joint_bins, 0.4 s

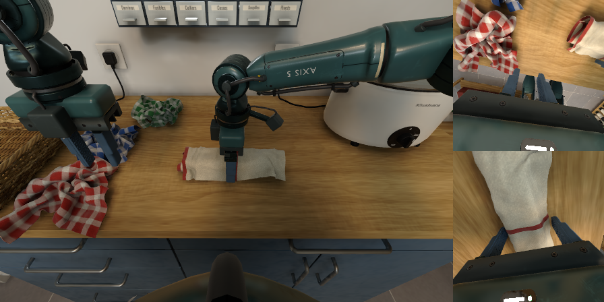R joints 111 14 -110 92 -70 75 -15, 446 -12 924, 1 0 -100, -100 5 -1, 90. L joints 123 57 -99 122 -65 96 -114, 349 216 1031, 0 0 -100, 1 -100 0, 36. Torso joints 324. Base. Head 0 42. Camera 113 0 1259, 74 0 -67, 0 -100 0

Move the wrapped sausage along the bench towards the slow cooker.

128 128 128 130 128 128 129 195 128 128 128 128 128 128 128 85 128 128 128 128 128 128
